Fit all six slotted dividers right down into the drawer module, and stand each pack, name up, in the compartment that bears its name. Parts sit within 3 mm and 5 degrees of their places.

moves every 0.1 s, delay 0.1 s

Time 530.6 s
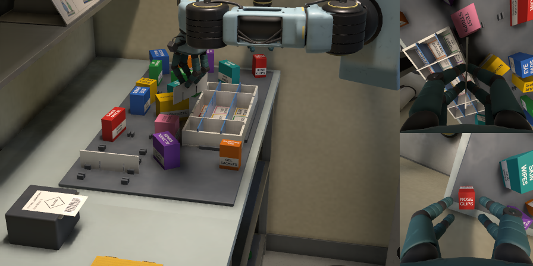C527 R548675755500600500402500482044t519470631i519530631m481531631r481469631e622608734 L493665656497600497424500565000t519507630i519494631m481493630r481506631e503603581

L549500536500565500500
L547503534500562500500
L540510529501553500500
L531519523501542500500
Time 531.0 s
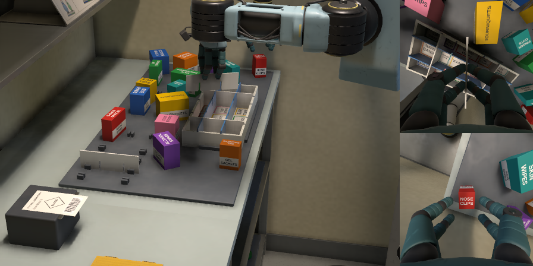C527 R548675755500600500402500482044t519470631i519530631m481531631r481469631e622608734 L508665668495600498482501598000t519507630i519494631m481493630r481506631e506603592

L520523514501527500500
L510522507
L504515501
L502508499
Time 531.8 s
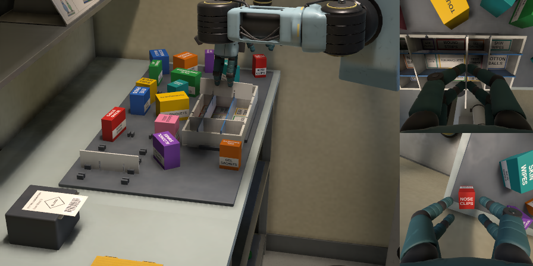C527 R548675755500600500402500482044t519470631i519530631m481531631r481469631e622608734 L516673674495600501520500598000t519507630i519494631m481493630r481506631e509607598

hold
L499500498
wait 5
L500500498500500501500
L500502498
L500504498500499501500
L500506499
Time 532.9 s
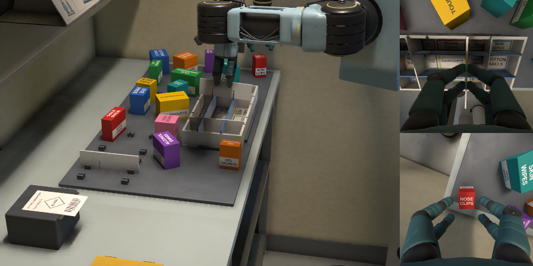C527 R548675755500600500402500482044t519470631i519530631m481531631r481469631e622608734 L515673674494600501520500598000t519507630i519494631m481493630r481506631e509607598

L500507499
L501508499
L501508499
L502506498m500521487
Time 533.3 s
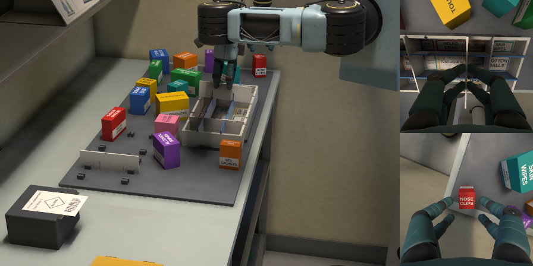C527 R548675755500600500402500482044t519470631i519530631m481531631r481469631e622608734 L515675674494600501520501598000t519507630i519494631m481493630r481506631e509608598

L503504498
L502504498500500499500
L500504498499500498500
L499506499499500497500
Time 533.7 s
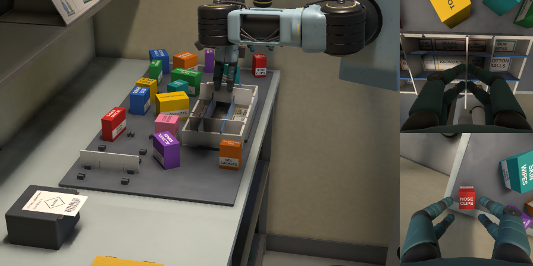C527 R548675755500600500402500482044t519470631i519530631m481531631r481469631e622608734 L516677674494600501519501598000t519507630i519494631m481493630r481506631e509609599

L499506499499500496500
L498507499
L498507499500500497500
L499507499
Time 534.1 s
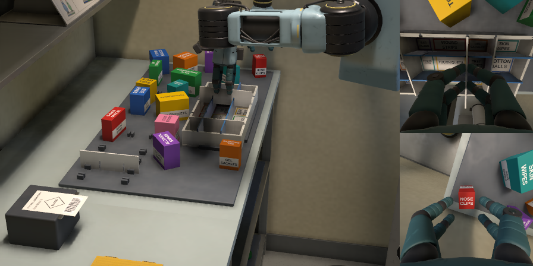C527 R548675755500600500402500482044t519470631i519530631m481531631r481469631e622608734 L515679674497600500519501598000t519507630i519494631m481493630r481506631e509610599

L499507499
L500508499
L500508499
L500508498
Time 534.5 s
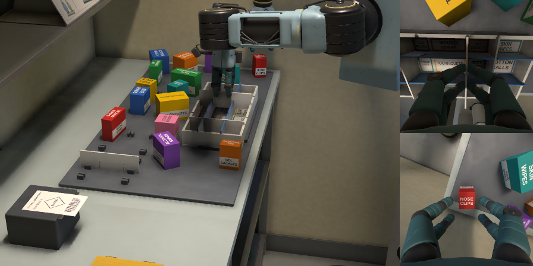C527 R548675755500600500402500482044t519470631i519530631m481531631r481469631e622608734 L515681674499600499520501598000t519507630i519494631m481493630r481506631e510612599

L500507498
L500507498
L500507499
L501508499
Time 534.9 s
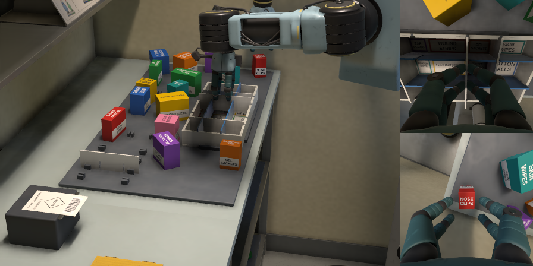C527 R548675755500600500402500482044t519470631i519530631m481531631r481469631e622608734 L515684674499600500520501598000t519507630i519494631m481493630r481506631e510613599

L500507499
L500507499
hold
hold
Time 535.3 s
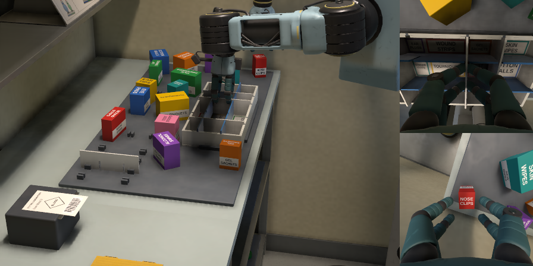C527 R548675755500600500402500482044t519470631i519530631m481531631r481469631e622608734 L515686674499600500520501598000t519507630i519494631m481493630r481506631e510614600

hold
Lt500491496i500515492m500514493r500486493
L500500498t500499499i500503499m500502499r500498499
L500499498t500502500i500498500m500498500r500502500
L500497498t500504500i500496500m500496500r500504500
L500491498t500505500i500493500m500495500r500506500
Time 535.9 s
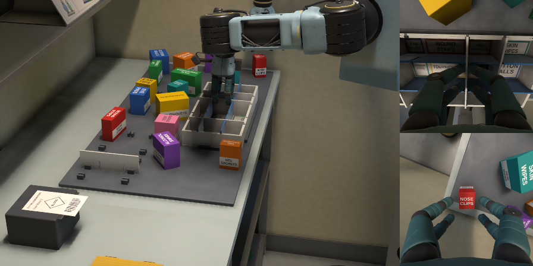C527 R548675755500600500402500482044t519470631i519530631m481531631r481469631e622608734 L515687674499600500520501598000t519508631i519492631m481491630r481508631e510614600

L499482497500498500500t500505500m500495500r500506500
L494470492500492500500t500503500m500497500r500504500
L487463484500483500500i500499499
L476467472500469500500
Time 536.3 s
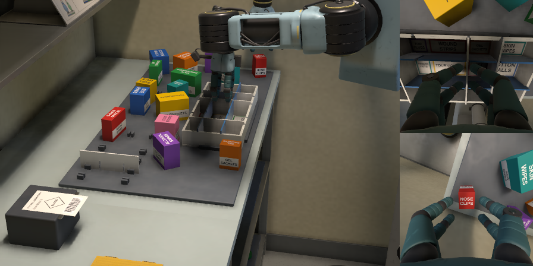C527 R548675755500600500402500482044t519470631i519530631m481531631r481469631e622608734 L514683674499600500518501598012t519514631i519486631m481486630r481514631e509612599

L466477461500457500500m500500501
L458487452500447500500
L454494447500441500500
L452498445500438500500i500500501
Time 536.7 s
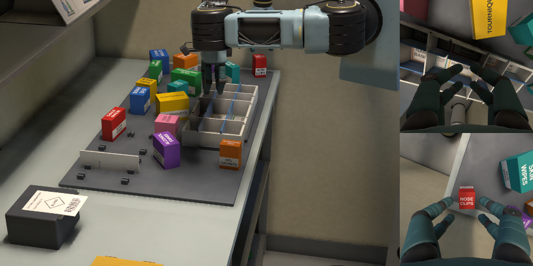C527 R548675755500600500402500482044t519470631i519530631m481531631r481469631e622608734 L506674664499600500480500598012t519514631i519486631m481486631r481514631e505608588

L451499445500437500500
L451499445500437499500e495496454
L451499445500437500500
L451499444500438500500
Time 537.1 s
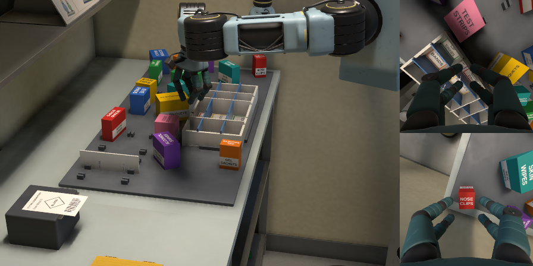C527 R548675755500600500402500482044t519470631i519530631m481531631r481469631e622608734 L491674648499600500425500566012t519514631i519486631m481486631r481514631e502608572

L451500444500438500500
L451499444500437500500
L451499445500437500500
L451499445499437500500
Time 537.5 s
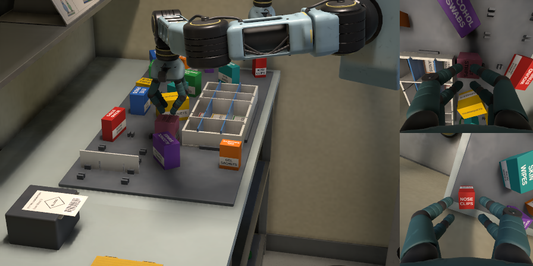C527 R548674755500600500402500482044t519470631i519530631m481531631r481469631e622608734 L476674631500600500400500507012t519514631i519486631m481486631r481514631e502607559

L451499445499437501500
L451499445499437501500
L452500445500438501500
L454500447500441501500
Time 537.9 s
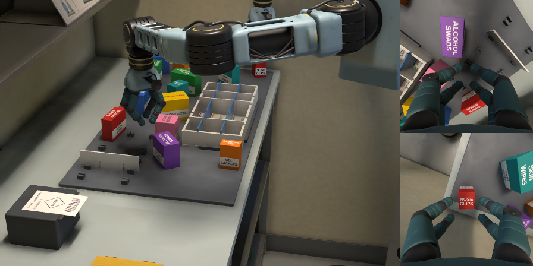C527 R548674755500600500402500482044t519470631i519530631m481531631r481469631e622608734 L462674614500600500417500444012t519514631i519486631m481486631r481514631e504607551

L457500452500445501500
L466499461500456501500
L476499472500468501500
L487499483500481501500
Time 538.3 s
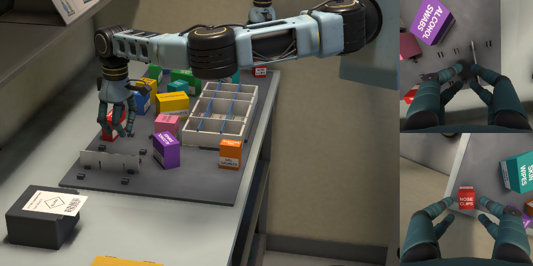C527 R548674755500600500402500482044t519470631i519530631m481531631r481469631e622608734 L448674599500600500463500407012t519514631i519486631m481486631r481514631e505607548

hold
hold
L500499499
hold
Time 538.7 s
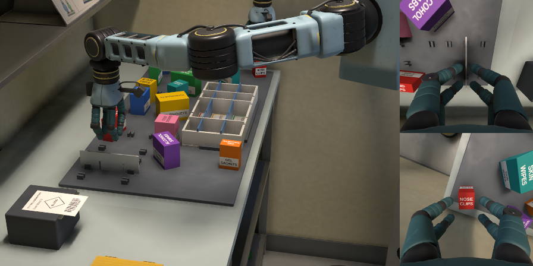C527 R548674755500600500402500482044t519470631i519530631m481531631r481469631e622608734 L445674595500600500479500402012t519514631i519486631m481486631r481514631e505608548

hold
L501517500499500500500
L502532501
L502537501
L501530500500500500500e498509511
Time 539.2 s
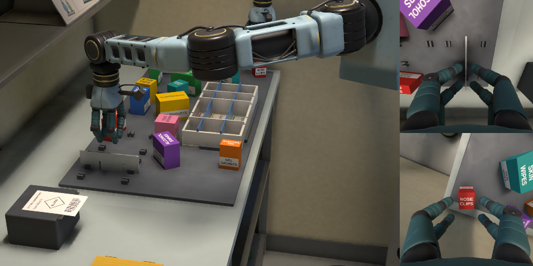C527 R548674755500600500402500482044t519470631i519530631m481531631r481469631e622608734 L445677595500600500479500402012t519514631i519486631m481486631r481514631e505609549

L501521499
L501515499
L502511499
L501508500
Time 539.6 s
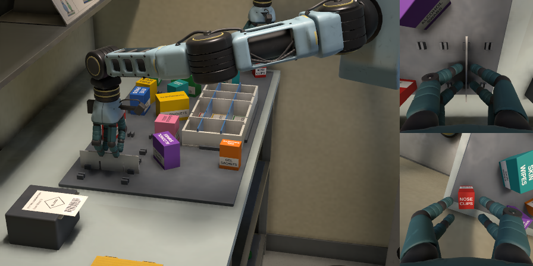C527 R548674755500600500402500482044t519470631i519530631m481531631r481469631e622608734 L445686595500600499479499402012t519514631i519486631m481486631r481514631e505611551

L501504500
hold
hold
hold
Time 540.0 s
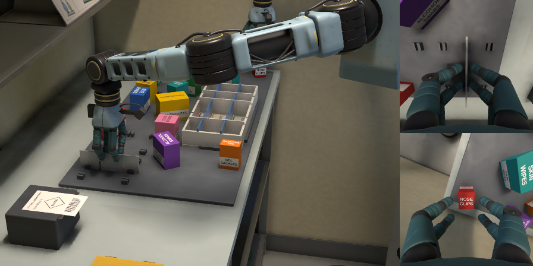C527 R548674755500600500402500482044t519470631i519530631m481531631r481469631e622608734 L445688595500600499479499402012t519514631i519486631m481486631r481514631e505612552

hold
hold
L502499500
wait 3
Lt500496501i500506500m500506500r500495500
hold
L501500500t500496500i500506499m500506499r500495500
Lt500494500i500506500m500506500r500495500
